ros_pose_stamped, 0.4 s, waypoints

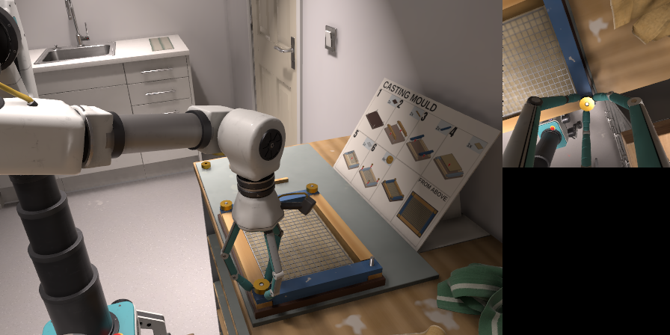R 457 -501 919, 0 0 -100, -75 -67 0, 31, tips 0 -21 198, 19 12 199, -19 11 199. Base. Camera 315 -1049 1459, 21 86 -47, 96 -27 -6
pose: {position: {x: 0.4565, y: -0.5008, z: 0.9190}, orientation: {x: -0.913, y: 0.408, z: 0.000, w: 0.000}}
gripper: {position: 0.0307}
thumb: {thumb_x: 0.0000, thumb_y: -0.0206, thumb_z: 0.1985}
index: {index_x: 0.0190, index_y: 0.0116, index_z: 0.1989}
middle: {middle_x: -0.0193, middle_y: 0.0113, middle_z: 0.1989}
base: {forward: 0.0000, left: 0.0000, turn_left: 0.000}

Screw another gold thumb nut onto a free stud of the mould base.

pose: {position: {x: 0.4557, y: -0.5009, z: 0.9206}, orientation: {x: -0.989, y: 0.146, z: 0.001, w: 0.001}}
gripper: {position: 0.0357}
thumb: {thumb_x: 0.0000, thumb_y: -0.0247, thumb_z: 0.1995}
index: {index_x: 0.0202, index_y: 0.0121, index_z: 0.1989}
middle: {middle_x: -0.0207, middle_y: 0.0123, middle_z: 0.1989}
base: {forward: 0.0000, left: 0.0001, turn_left: 0.000}
